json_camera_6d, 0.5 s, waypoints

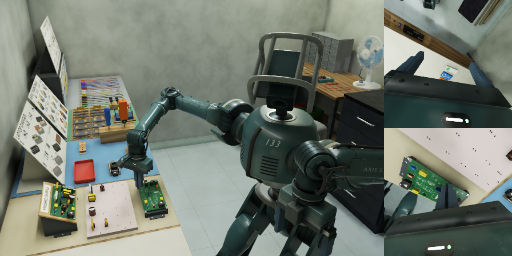R -212 226 1386, -1 91 43, -89 -20 40, 4. L 236 251 755, 0 90 43, 56 36 -75, 110. Base. Camera 865, 0 -90 -43
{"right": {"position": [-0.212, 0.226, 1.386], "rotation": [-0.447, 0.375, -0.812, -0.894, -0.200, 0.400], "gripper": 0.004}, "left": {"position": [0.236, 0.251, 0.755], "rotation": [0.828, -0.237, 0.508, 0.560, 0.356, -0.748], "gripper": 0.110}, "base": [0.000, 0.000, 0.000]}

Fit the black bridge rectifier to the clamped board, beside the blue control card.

{"right": {"position": [-0.173, 0.248, 1.368], "rotation": [0.278, 0.410, -0.868, -0.961, 0.117, -0.252], "gripper": 0.000}, "left": {"position": [0.236, 0.251, 0.755], "rotation": [0.828, -0.237, 0.507, 0.560, 0.356, -0.748], "gripper": 0.110}, "base": [0.000, 0.000, 0.000]}
